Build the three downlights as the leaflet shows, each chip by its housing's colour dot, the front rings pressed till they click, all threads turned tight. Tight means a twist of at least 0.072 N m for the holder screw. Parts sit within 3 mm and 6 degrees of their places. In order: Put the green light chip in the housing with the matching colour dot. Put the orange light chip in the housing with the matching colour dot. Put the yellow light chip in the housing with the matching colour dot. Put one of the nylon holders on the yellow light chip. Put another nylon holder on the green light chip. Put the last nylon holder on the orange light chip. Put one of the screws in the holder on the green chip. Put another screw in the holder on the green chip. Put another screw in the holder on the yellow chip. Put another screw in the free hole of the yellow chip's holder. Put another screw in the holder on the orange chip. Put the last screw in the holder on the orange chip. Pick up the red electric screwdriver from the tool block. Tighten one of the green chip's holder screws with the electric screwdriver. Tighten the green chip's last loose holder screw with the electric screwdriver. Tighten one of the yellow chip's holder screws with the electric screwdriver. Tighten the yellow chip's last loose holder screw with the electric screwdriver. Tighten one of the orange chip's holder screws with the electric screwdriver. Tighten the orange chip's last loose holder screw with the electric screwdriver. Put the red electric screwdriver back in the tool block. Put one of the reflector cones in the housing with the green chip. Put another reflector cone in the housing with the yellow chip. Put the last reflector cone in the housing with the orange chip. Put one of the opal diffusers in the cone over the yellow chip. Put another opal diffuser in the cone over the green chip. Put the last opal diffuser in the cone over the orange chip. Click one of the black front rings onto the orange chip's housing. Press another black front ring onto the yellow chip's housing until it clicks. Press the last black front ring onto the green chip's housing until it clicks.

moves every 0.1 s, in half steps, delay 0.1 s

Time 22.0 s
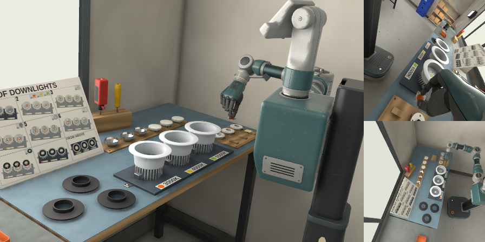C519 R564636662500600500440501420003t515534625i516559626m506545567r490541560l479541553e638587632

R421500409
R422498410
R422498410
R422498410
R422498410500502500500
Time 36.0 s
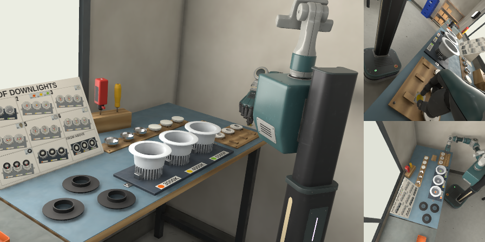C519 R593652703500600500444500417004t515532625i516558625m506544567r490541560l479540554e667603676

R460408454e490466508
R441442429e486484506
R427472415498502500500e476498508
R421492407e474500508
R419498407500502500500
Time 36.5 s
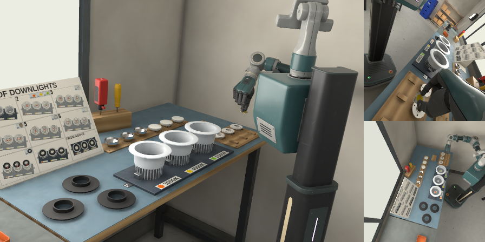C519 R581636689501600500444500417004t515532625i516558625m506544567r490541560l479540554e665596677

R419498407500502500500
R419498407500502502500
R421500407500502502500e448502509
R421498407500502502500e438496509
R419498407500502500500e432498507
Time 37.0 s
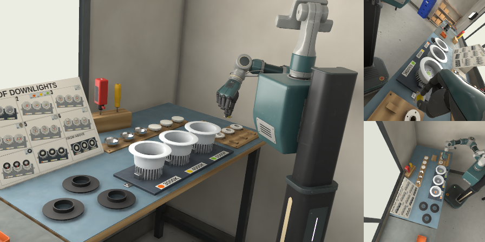C519 R558636664501600500442501418004t515532625i516558625m506544567r490541560l479540554e650596681

R419498407e426496505
R419500407500502500500
R421500409
R421496409500504502500
R421498409e410490487
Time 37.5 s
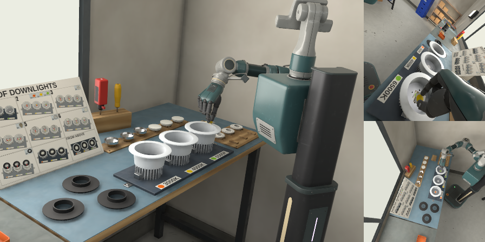C519 R540636643501600500441501419004t515532625i516558625m506544567r490541560l479540554e633595681

R421498407e406490481
R419500407e404488475
R419502407500502502500
R423506411
R435524423
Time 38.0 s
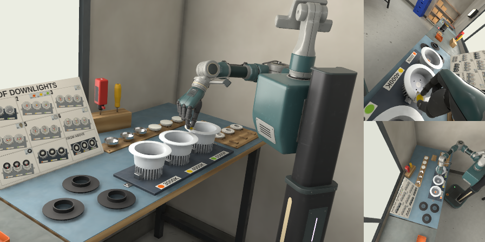C519 R518636618500600500440500420004t515532625i516558625m506544567r490541560l479540554e604592674

R453546442500502500500
R472558466
R488556486e490524492
R498536496e500516498
R502514498
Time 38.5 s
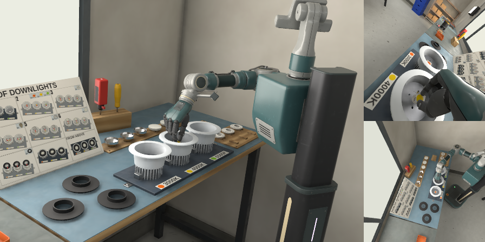C519 R511648610501600500439501421004t515532625i516558625m506544567r490541560l479540554e596597669

hold
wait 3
R502500500
hold
hold
R502500498
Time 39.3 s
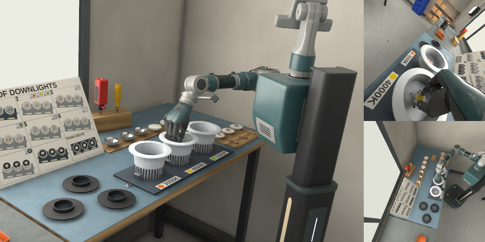C519 R511648611500600500439500421004t515532625i516558625m506544567r490541560l479540554e596598669

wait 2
R502506496
R502510494500498500500
R502512494
R500508496
R500506498
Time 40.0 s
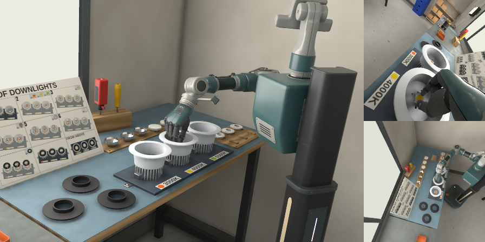C519 R512650610500600500440500420004t515532625i516558625m506544567r490541560l479540554e596599669

hold
hold
R502502496
hold
R504502496
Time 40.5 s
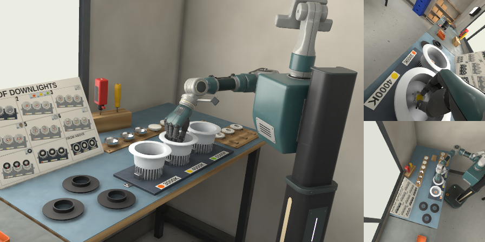C519 R512650610500600500440500420004t515532625i516558625m506544567r490541560l479540554e596599669

Rr500501499l500501500
R502502496t501505499i501496499m500499501r500500501l500500501
Rt501501500i500502500m500498504r500499503l500500502
Rt500498500i499505500m500501504r500497504l501498503
Rt501497500i499506500m500501504r500499505l501498503
Ri499506500m500501503r500501504l501499503
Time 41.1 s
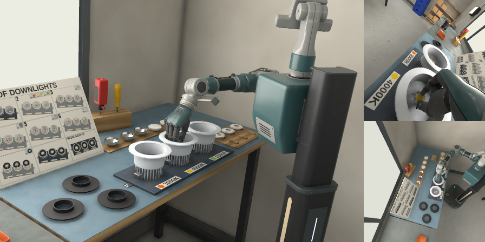C519 R512650610500600500439500420004t514533625i516559625m506543570r490540562l479540556e596599669

Rt501496500l500500502
Ri500504500
R502500498m500499501l500501501
hold
Rt501503500i500498500
Rt500506499i500495499m500500497r500500497l500500498
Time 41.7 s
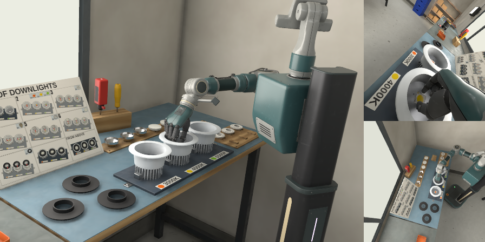C519 R512650609500600500440500420011t515529624i515566625m506544574r490541566l479539559e596599669

hold
Rt500504499i500496499m500500497l500500497
R500484498t500496501i500502501m500500502r499500502l500500502
R500454498l500500502
R508428510500502500500t500489501i500509501
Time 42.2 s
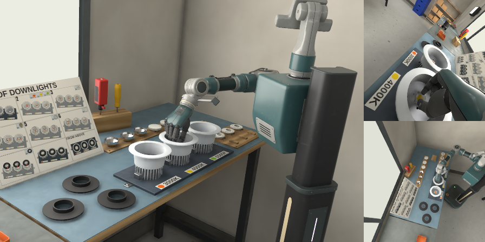C519 R512649609500600500440500420005t515533624i516562625m507543572r490541565l479539558e596597669

R522422532500508502500t500487500i499513500m500500502r500500501l500500501e534454522
R541442560500514500500t500483500i499517500
R555472585500520500500t500483500i500517500
R563496597500524500500i500511500
R565504601500526500500
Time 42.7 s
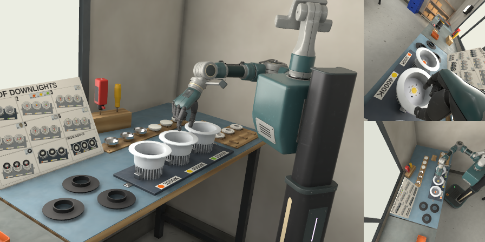C519 R520635623500600500431500427036t515512625i515583625m507543575r490541566l478539560e612591677

R565504599500524498500e604498527
R563504599500524498500
R563506599500524498500
R563504599500524500500
R563506599502524500500e590502501
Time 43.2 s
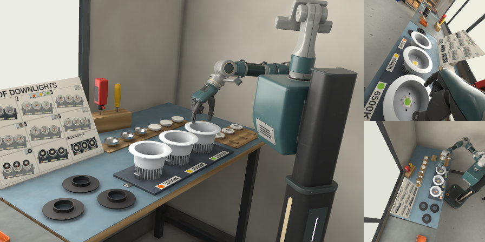C519 R535636646500600500418500442041t515508624i515585625m507543575r490541566l478539560e633592681

R563506599502526498500e584496497
R561510599500526498500
R559520597500524500500
R551542583500520500500
R539576560502516498500
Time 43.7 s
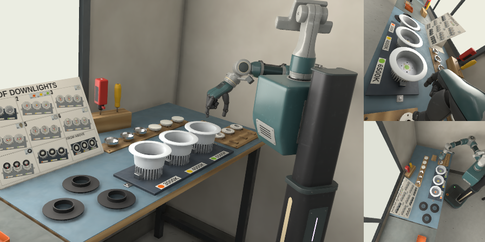C519 R551639672500600500408499461041t515508624i515586625m507543575r490541566l478539560e654593680

R524592534e518536492
R510588514502504500500
R500560502
R498532496
hold
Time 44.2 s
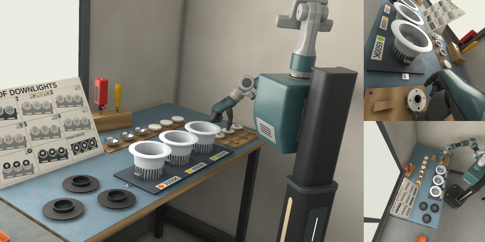C519 R557658681500600500405500469041t515508624i515586625m507543575r490541566l478539560e660602678

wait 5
R498498496
hold
hold
hold
R498512498
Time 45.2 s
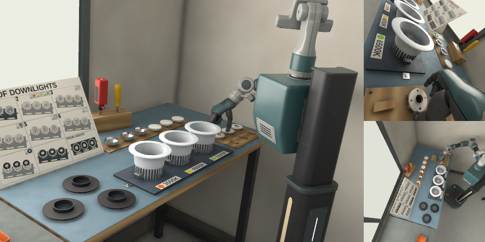C519 R557659681500600500405500468041t515508624i515586625m507543575r490541566l478539560e659602678

R496526500500500498500
R496530500
R498520498
R500510498
hold
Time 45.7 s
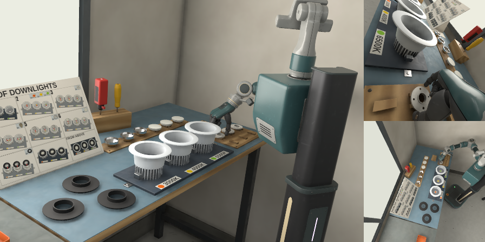C519 R557664681501600500405501468041t515508624i515586625m507543575r490541566l478539560e658604678

R500500498
Rt500504500i500497500
Rt500506500i500495500
Ri500495500
Rt500504500i500495500
Rt500502500i500497500m500500499
Rt501507500i501493500m500500497r500500497l501500498
Rt501508499i501492499
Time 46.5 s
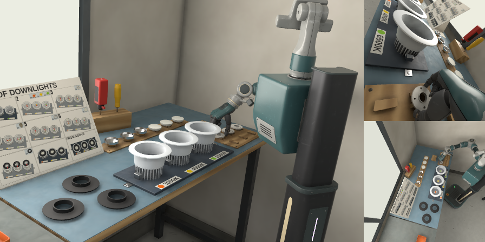C519 R557664681501600500405501468036t515512625i515582625m507543574r490541566l478539560e658605678

Rt501509499i501491499m500500497r500500497l501501497
Rt500509499i500491499m500500497r500500497l501501497
Rm500500497
Rm500500497r500500497l500500498
Rm500500497r500500497l500500498
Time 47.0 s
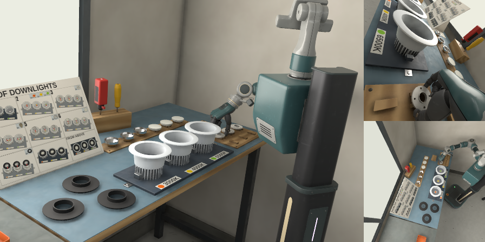C519 R557664681501600500405501468034t515513624i515581625m507543569r490541561l479540555e658605678

R498490498
R498470498m500500497r500501497l500501498
R498440498
R500412496m500500497r500501498l500501498e502454506
R492396486
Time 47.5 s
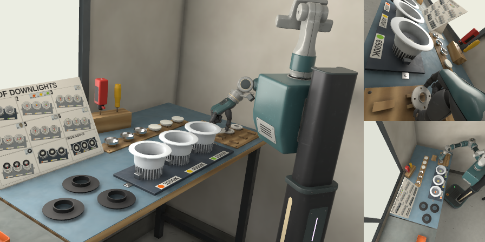C519 R557656681500600500405501469034t515512624i515581625m507544565r490541558l478541552e659602678

R480398466m500501498r500501499l500501499
R463422440
R447454417
R439482403e438480509
R437494397e432482509
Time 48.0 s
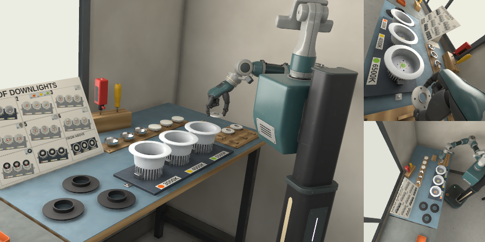C519 R549637668501600500405501469035t515512624i515581625m507545563r490542557l478542551e654592680

R437496397e426484505
R439498397e418488501
R437496399500502500500e412486497
R437498397e410486493
R437498397e406488487
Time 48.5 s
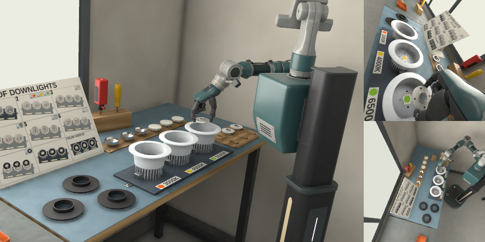C519 R533636643501600500405501469035t515513624i515581625m507545563r490542557l478542551e634587681

R437498397e404490481
R437496399e404490475
R437500399e398490465
R445514409
R457536428
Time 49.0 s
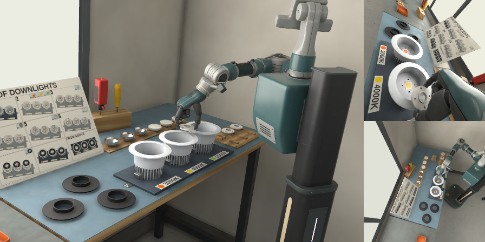C519 R516637616501600501405501469035t515513624i515581625m507545563r490542557l478542551e604584674

R472554454
R486560476
R496546490e494578494
R500524496e502566498
Re502536498
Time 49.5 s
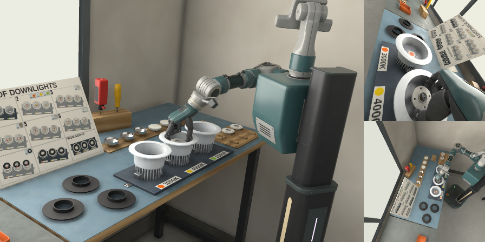C519 R512649610501600500405501469035t515513624i515581625m507545563r490542557l478542551e598597670

hold
hold
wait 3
R502500500
hold
hold
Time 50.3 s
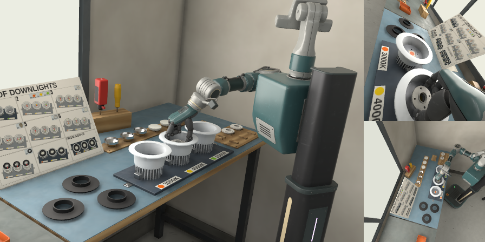C519 R512649610501600500405501469035t515513624i515581625m507545563r490542557l478542551e599597671

hold
R500502496500504500500
R500504496
R500506496500504500500e500514498
R500506496e498520496
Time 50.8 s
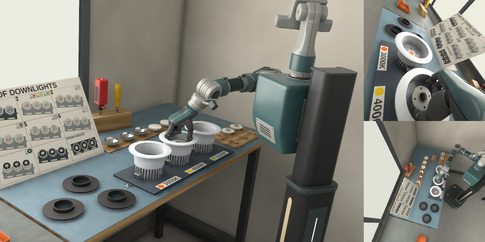C519 R512649610501600500404501471035t515513624i515581625m507545563r490542557l478542551e599598670

R500506496e500526496
R502506498e504526498
Re502516498
hold
hold
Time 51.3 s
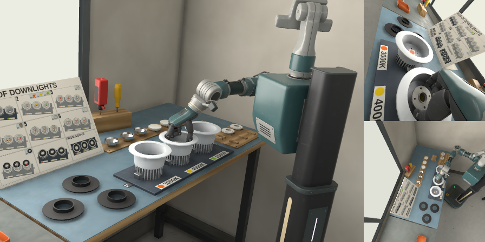C519 R512650610501600500404501472035t515512624i515581625m507545563r490542557l478542551e599603670

R500500498
hold
Rt500505500i501496500
Rt500501500i500500501
Rt500499500i500501500
Rt500498500i500502500
Rt500498500i500502499
Rt500498500
hold
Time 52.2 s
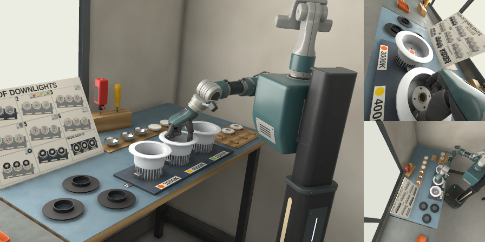C519 R512650610501600500404501472038t515510624i515583625m507545563r490542557l478542551e599603670

hold
R500470498
R502440502t500497500i500502501
R514420518t500498500m500499502r500499502l500499501
R530426540m500499506l501498503
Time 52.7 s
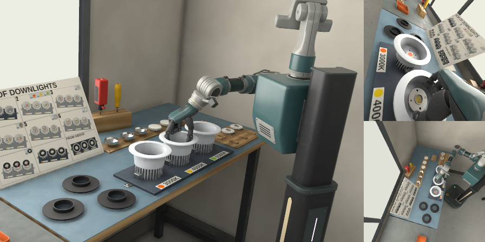C519 R512643610501600500404501472042t515508624i515585625m507545563r490542557l478542551e600598671

R545454568500498500500m500499508r500499506l501498506
R559484587m500499507r500499504l500499504
R565502597500498500500m500500505
R565504595500496500500m500501503r500500502l500500502
R563504595m500501502r500500502
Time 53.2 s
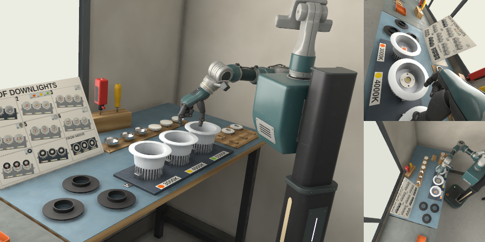C519 R524635627500600500404500471042t515507624i515586626m507543572r490540562l478540556e616596678

R563504595e596504513
R563502595500498500500r500500502l500500501e592502507
R563504595500496500500r500500502l500500501e586504501
R561504595
R561504595
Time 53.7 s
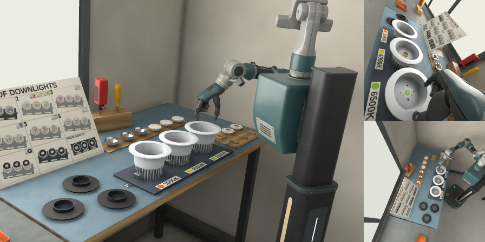C519 R542636654500600500405500468042t515507624i515586626m507544574r490540565l478540559e645598681

R561504595502498500500
R563504595502496500500l501499501
R563504595500496498500
R563504595500496498500
R561514593
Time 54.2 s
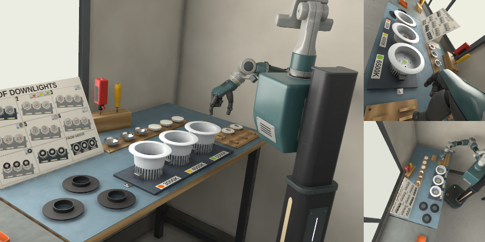C519 R556637677500600500406500466042t515507624i515586626m507544574r490540566l479539560e658600679

R557530587500498500500e532510490
R543562566500498500500e522524490
R528586544e512536490
R514590520e504536492
R504572506
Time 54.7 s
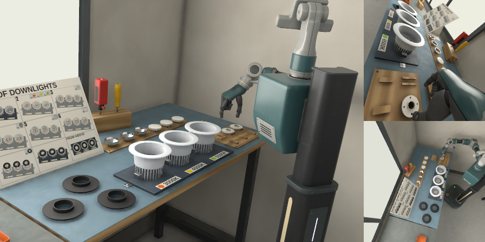C519 R569648696500600499407500464042t515507624i515586626m507544574r490540566l479539560e665605676

R500542496
R498516496
hold
hold
hold
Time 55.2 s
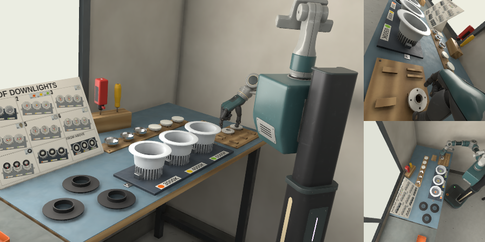C519 R569659697500600500407500464042t515507624i515586626m507544574r490540566l479539560e665609675

hold
R498498496
R496496496
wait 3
R500514498502498500500
R500526498
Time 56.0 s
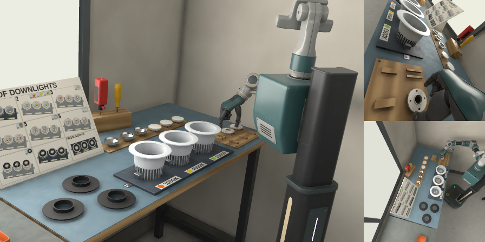C519 R569658697500600500407500464042t515507624i515586626m507544574r490540566l479539560e665609675

R500530496
R500520498
R500512498
hold
hold
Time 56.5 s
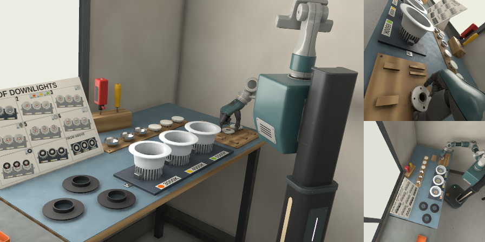C519 R569664697500600500407500463042t515507624i515586626m507544574r490540566l479539560e665612675

R498498496t500502500i500499500
Rt500504500i500496500
Rt500504500
Rt500504500i500496500
Rt500504500i500496500
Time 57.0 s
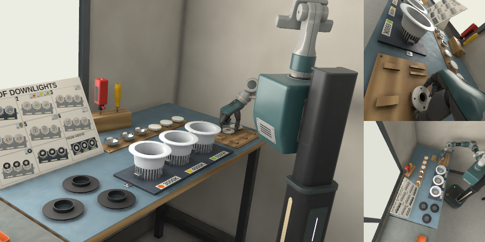C519 R569664697500600500407500463036t515511624i515582626m507544574r490540566l479539560e665612675

Rt500499500i500500499
Rt501503500i501496500l500500499
Rt501508499i501492499m500500497r500500497l500500497
Rl501500497
Rt500510499i500491499m500500497
Rm500500497r500500497l501501497
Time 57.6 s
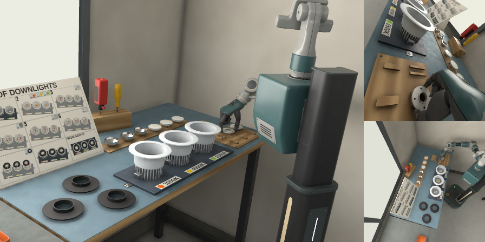C519 R569664697500600500407500463035t515512624i515580625m507544571r490540563l479539557e665612675

Rm500500497
Rm500500497r500500497
Rm500500497r500500497l500500498
R500488498
R500470498m500500497r499501497l500500498
R498440496
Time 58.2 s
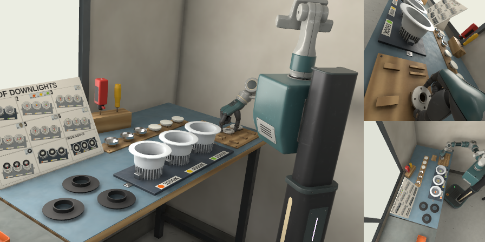C519 R569663697500600500407500463035t515512624i515580625m507544566r491540559l479540553e665611675

R494412490
R480404470m500501498r500501499l500501499e496458510
R463422438500502500500e486460512
R447448411500504500500e476472512
R439466401r500501499l500501499
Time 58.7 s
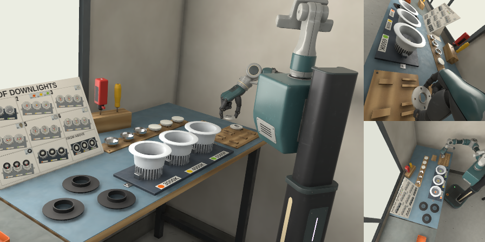C519 R566645691500600501407500464035t515512624i515580625m507545563r490542557l479541552e664603677

R437474399500504500500
R437476397
R439476395500504500500
R439474395
R439480397500504500500
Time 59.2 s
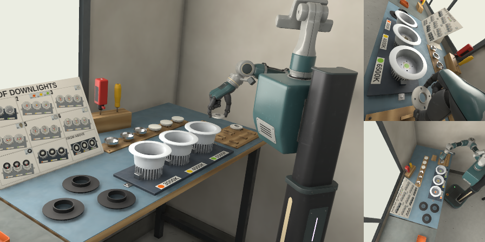C519 R550638667500600501406501467035t515512624i515580625m507545563r490542556l478542551e653600680

R439492399e420486505
R447512411
R461538436500502500500
R478558462
R490564482
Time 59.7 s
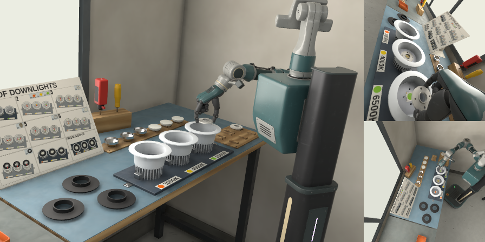C519 R537638644501600501405501469035t515512624i515580625m507545563r490542556l478542551e636598681

R496550492
R498526496
hold
hold
hold
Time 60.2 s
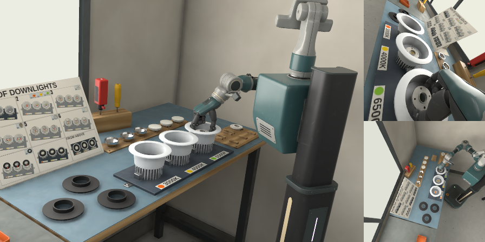C519 R536648642500600501405501469035t515512624i515580625m507545563r490542556l478542551e634604680

R500502498500502500500
R500504496500504500500
R500506496500504500500
R500506496
R500506498
R500506498
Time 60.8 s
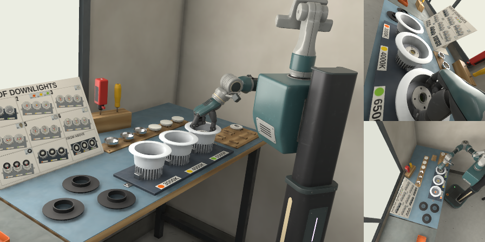C519 R536649642500600501404501471035t515512624i515580625m507545563r490542556l478542551e635605680

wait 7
Rt500505500i501495500
Rt500499500i500499500
Ri500501500
Rt500499500i500502500
Rt500498500i500503500
hold
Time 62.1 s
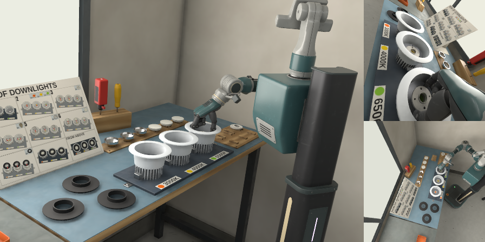C519 R536650642500600501404501471038t515511624i515582625m507545563r490542556l478542551e635606680

hold
Rt500498500
hold
hold
R500472498
R500442500t500496500i500502500
